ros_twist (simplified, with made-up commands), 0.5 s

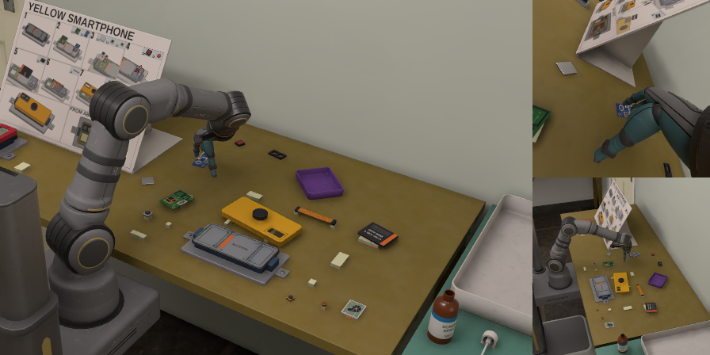R 488 2 41, 0 0 -100, 53 85 0, 60, tips 13 -10 103, 13 88 104, 5 37 62. Base. Camera -825 -854 991, 75 40 -53, 50 -87 6

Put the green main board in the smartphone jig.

twist: {linear: {x: -0.133, y: -0.007, z: -0.015}, angular: {x: 0.00, y: 0.00, z: 0.34}}
gripper: {position: 0.030}
thumb: {thumb_x: 0.000, thumb_y: 0.046, thumb_z: -0.013}
index: {index_x: 0.000, index_y: -0.039, index_z: -0.007}
middle: {middle_x: 0.000, middle_y: 0.000, middle_z: 0.000}
cmd_vel: {linear: {x: 0.000, y: 0.000}, angular: {z: 0.000}}
